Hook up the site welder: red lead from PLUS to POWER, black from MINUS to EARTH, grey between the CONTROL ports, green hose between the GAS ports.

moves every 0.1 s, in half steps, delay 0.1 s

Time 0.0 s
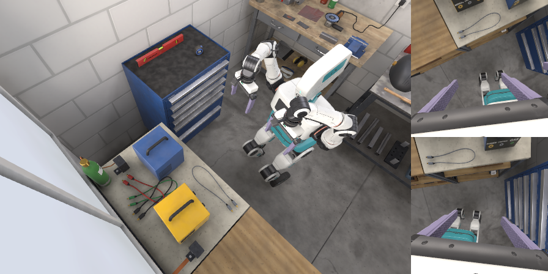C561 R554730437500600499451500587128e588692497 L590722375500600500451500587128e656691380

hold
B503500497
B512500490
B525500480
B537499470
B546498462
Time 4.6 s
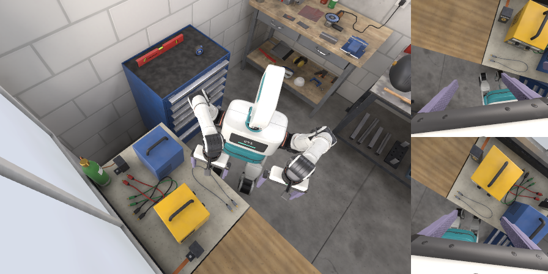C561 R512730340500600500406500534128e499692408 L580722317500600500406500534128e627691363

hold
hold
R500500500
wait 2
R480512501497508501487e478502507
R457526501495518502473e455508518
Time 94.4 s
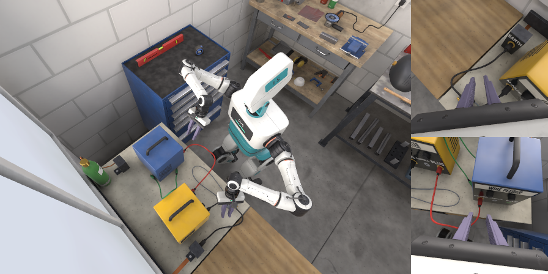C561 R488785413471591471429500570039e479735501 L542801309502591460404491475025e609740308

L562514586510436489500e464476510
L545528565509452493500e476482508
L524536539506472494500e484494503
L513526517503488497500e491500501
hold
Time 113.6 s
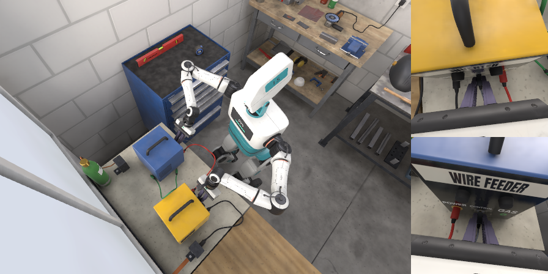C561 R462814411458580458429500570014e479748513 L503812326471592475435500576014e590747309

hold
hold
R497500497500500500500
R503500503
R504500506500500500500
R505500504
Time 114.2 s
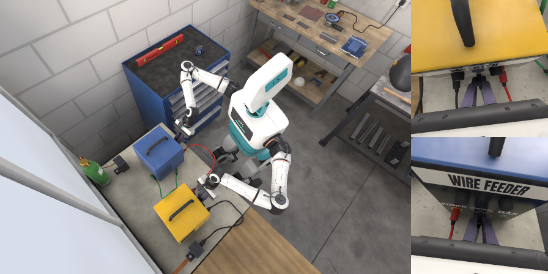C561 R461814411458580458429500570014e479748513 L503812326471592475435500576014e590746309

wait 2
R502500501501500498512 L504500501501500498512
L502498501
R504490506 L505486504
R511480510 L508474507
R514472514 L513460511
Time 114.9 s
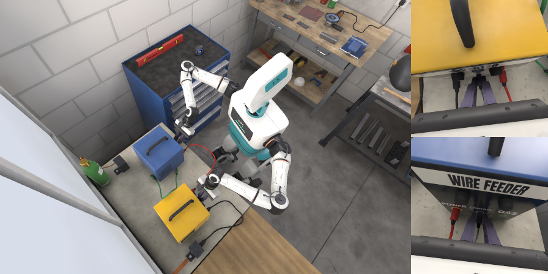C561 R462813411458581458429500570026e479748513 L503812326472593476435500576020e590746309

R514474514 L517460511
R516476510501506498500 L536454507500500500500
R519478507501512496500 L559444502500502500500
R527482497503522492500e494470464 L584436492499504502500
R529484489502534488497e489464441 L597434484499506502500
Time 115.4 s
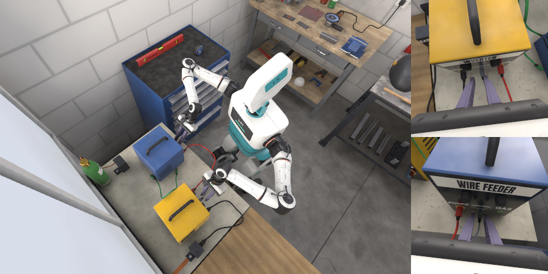C561 R467806414458582461434502575026e480743512 L514797328470592475436500577026e603742308

R534488483502542484500e489466426 L603434480497506501500
R536494477500546481500e491472418 L603434480497506501500
R538498471497550480500e496474416 L599438480498506499500
R541496470495554479500e500480419 L590444480498506499500
R541496470492554480500 L567458484498504499500
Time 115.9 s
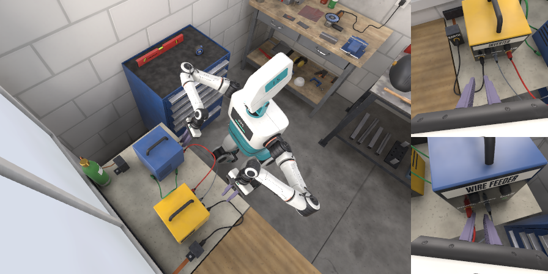C561 R477803408459589479472510596023e478735490 L541779322466591475440500580026e629746309

R539500467490552481500 L544474490500502500500
R537502462487556483500 L523488496
R537500458483560481500 L507496498
R528498453480564484500
R516498449479566488500
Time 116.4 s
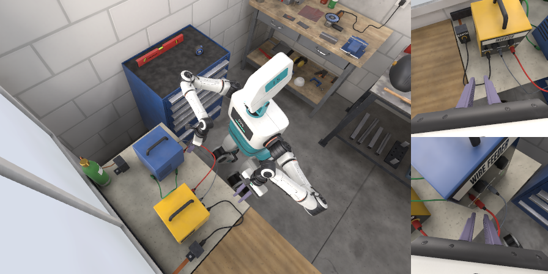C561 R487803398467594488529522593023e480734473 L550774321465591476442499581026e633748310

R504500448477566494500
R492500450475566497500e516494455
R484498451476566502500 L500500500
R477496451476566506500
R474500454480566510500
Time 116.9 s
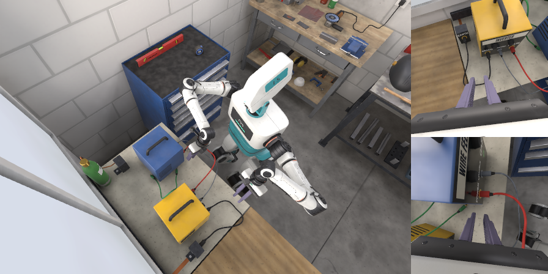C561 R487803385464593490574535557023e483733461 L550774321466591475441500581026e633748310

R471502456481568512500
R469506457482566515500
R467512462484558515500
R468524478490540511500
R472530490495520507500
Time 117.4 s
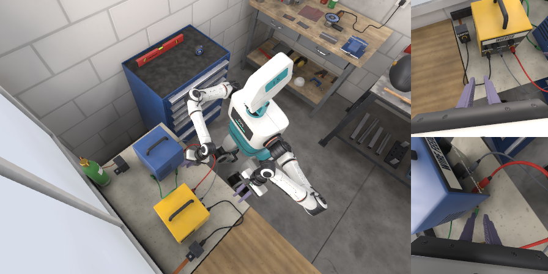C561 R478805373450587503586550494023e493737442 L550774321466591475441500581026e633748310

R484522496
R494506498
R500500500500500500500
hold
R500500500
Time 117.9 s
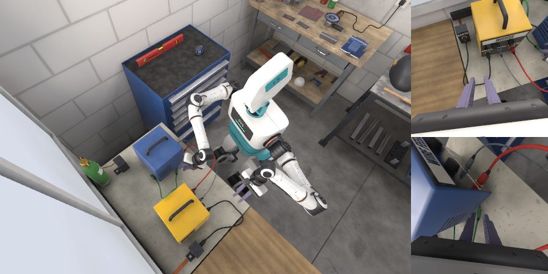C561 R475808372449586505585551489023e493739441 L550774321465591476442500581026e633748310

R498502499
R488516491
R478532484501498498500
R474542484
R473542486
R477538494
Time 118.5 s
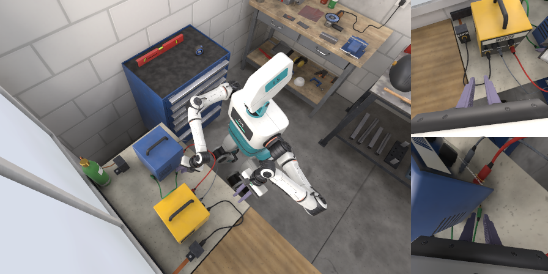C561 R471814370450586505586550490023e493743439 L550774321466591476441500581026e633748310

R482530498
R489516500498498499500
hold
R499500502500500500500
R500500500500500500477
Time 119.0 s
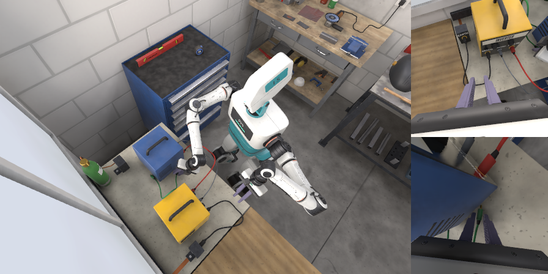C561 R467821369450586504586550490023e492747439 L550774321465591476442500581026e633748310

hold
hold
hold
hold
hold
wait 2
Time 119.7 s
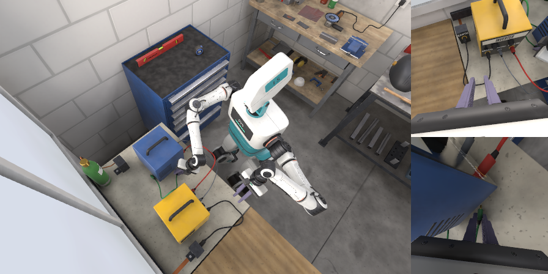C561 R467821369450587504586550490013e492747439 L550774321466591476442500581026e633748310

hold
R513476500
R526448499
R533420497501498498500
R537404497501492496500
R536396496501478492500
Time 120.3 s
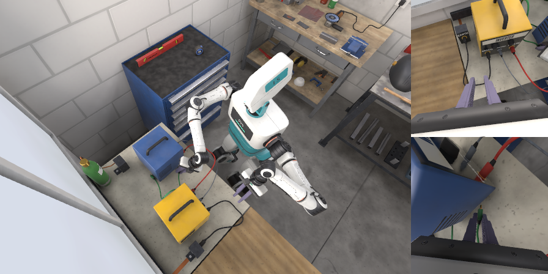C561 R471811369450587504586550491013e493741440 L550774321466591476442500581026e633748310

R532392494500466487500
R527390495499464485500
R525390496498466487500
R523394496499464491500
R523398496501458498500
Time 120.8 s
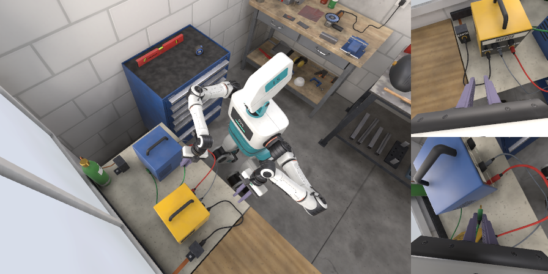C561 R480781368460591491590541515013e494728447 L550774321465591476442500581026e633748310

R518406498500452506500
R514414497500446513500
R513416494498444516500
R515416495498442516500
R517416495498442516500
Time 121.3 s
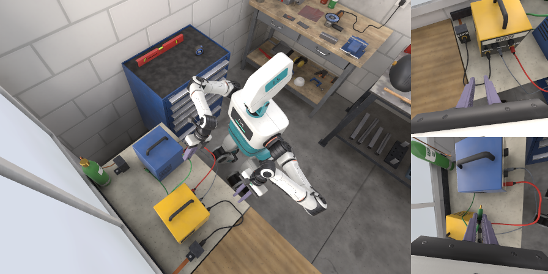C561 R485755366463589473570546554013e495719455 L550774321466591476442500581026e633748310

R519418494498444516500
R524424494498444516500
R528430493498444516500
R531432490496446522500
R534434487494450530500
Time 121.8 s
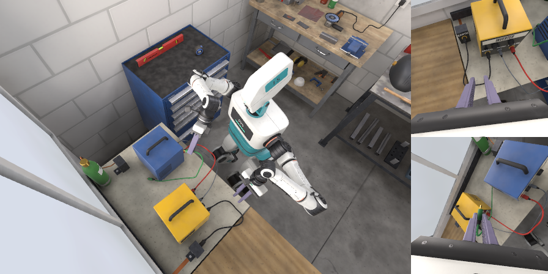C561 R491732365470582451519556581013e496713462 L550774321466591476442500581026e633748310

R541438485492452533500
R544442484490454535500
R549446484490454535500
R550450484490454535500
R549454484490458533500
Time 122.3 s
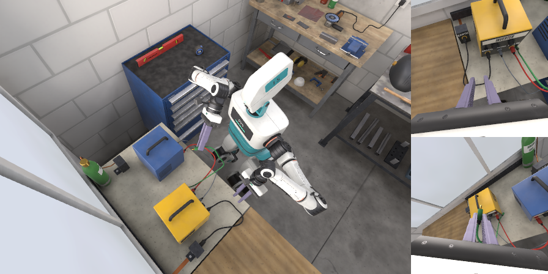C561 R502717361472569433469560574013e497711465 L550774321466591476442500581026e633748310

R543460486492464529500
R534472489493472521500
R522482493496482511500
R508492496498492506500
R503498499
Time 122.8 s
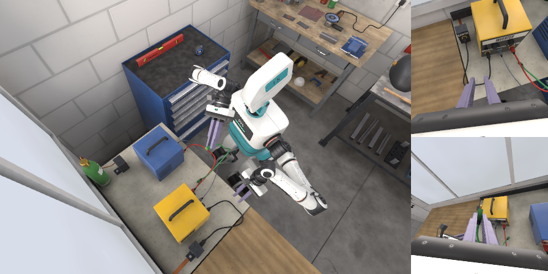C561 R513707358479558421435553555013e496711465 L550774321466591476442500581026e633748310

hold
R500500500
hold
R497500501
R481496510501500503500
R461494520504500506500
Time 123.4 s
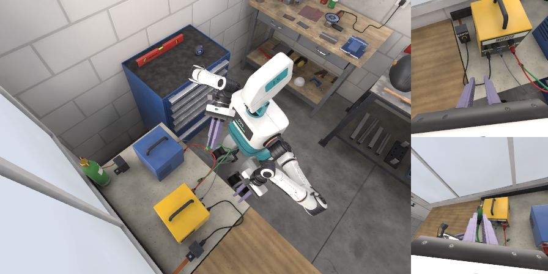C561 R512707358479557421435552555013e496711466 L550774321465591476442500581026e633748310

R439490529505500508500
R421488535507502511500
R414492543509502512500
R416504550510502514500
R425526556514502516500
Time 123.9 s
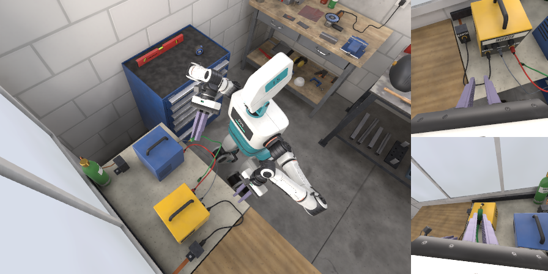C561 R493705368473560424431542558013e493713472 L550774321465591476442500581026e633748310

R438548560520502516500
R457566559523502513500
R474578559524502511500
R481584557524502511500e485518541
R483584558524502511500
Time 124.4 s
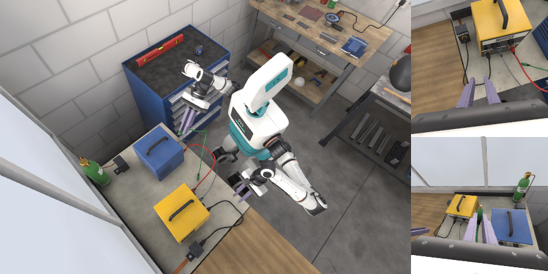C561 R480721384463568437427521565013e486718483 L550774321465591476442499581026e633748310

R484580562523502508500
R482576566521502506500 L497500501
R481572570519502500500 L481504512500498500500
R480566574514502497500 L459510526501492498500
R477562577513500494500 L436518541501488498500e427454495
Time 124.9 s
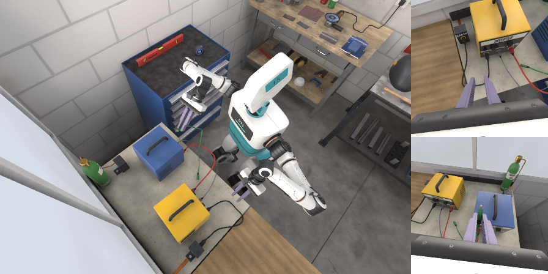C561 R475744404458577451428504569013e482728499 L545775323467591475439500580026e628745309

R478558579513500492500 L421522552501484498500e404446499
R478556579512502491500 L413524558501484498500e389446507
R478556579511502493500 L411524559503484499500e384454515
R477554577510500495500 L411524559503482499500e385462524
R479550569510500495500 L412526560503482499500e386470533
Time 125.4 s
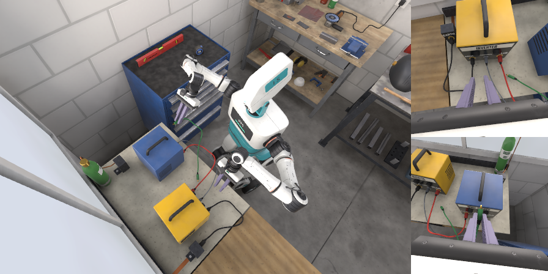C561 R468760425463584460428502569013e483739518 L522782339474592471427500569026e598732312

R485538554510502495500 L412528560503482499500e390478541
R490526539508502496500 L413532558502482501500e394486547
R495514519 L417538559502488501500
R498504506 L421544561
L426552558
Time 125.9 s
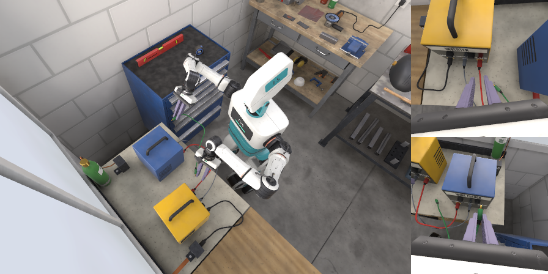C561 R466767434465587464429500570013e485743524 L499791355479593470419501559026e569729325

L431554556
L446544544
L463532531
L482516515
L494504504
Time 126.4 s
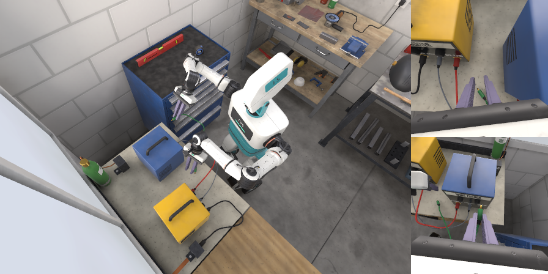C561 R466766434465586464429500570013e485743524 L487802366479593470419501559026e556734334

R500500500
hold
hold
hold
hold
hold
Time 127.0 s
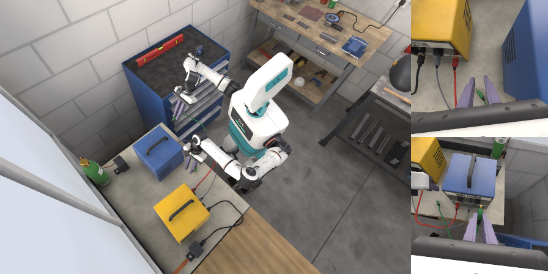C561 R466766434465586464429500570013e485743524 L486802366478593470419500559026e556734335

hold
hold
hold
hold
hold
